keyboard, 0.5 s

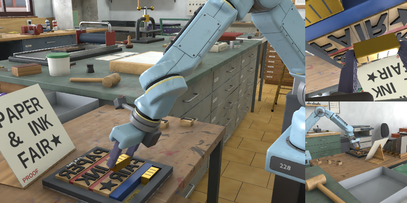R -56 322 608, -41 91 10, -55 -15 -82, 50. Base. Camera 388, 0 30 95, 100 0 0

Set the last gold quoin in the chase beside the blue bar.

> d29 f11 s50 q5 x9
